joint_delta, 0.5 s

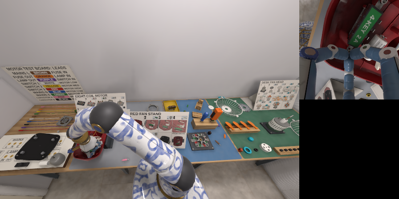R joints -51 45 8 93 -8 43 75, 343 424 895, 0 0 -100, 98 -22 0, 3, tips 0 -10 132, 9 5 133, -8 4 132. Torso joints 585. Base. Head -15 45. Camera 19 130 1612, 68 -18 -71, -26 -97 0

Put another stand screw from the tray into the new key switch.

R500512498499499488500497t500503498i495497497m504498497 B500500500 E501500
